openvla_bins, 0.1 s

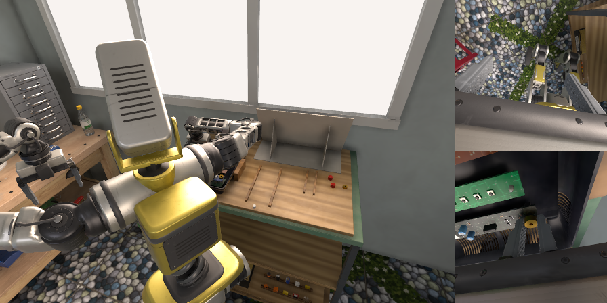R -124 -15 1314, 19 54 82, -93 -16 32, 19. L -513 120 750, 5 83 56, 79 -37 48, 110. Base. Camera 768, -5 -83 -56

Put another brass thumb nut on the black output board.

128 128 128 128 128 128 79 128 128 128 128 128 128 255 128 128 128
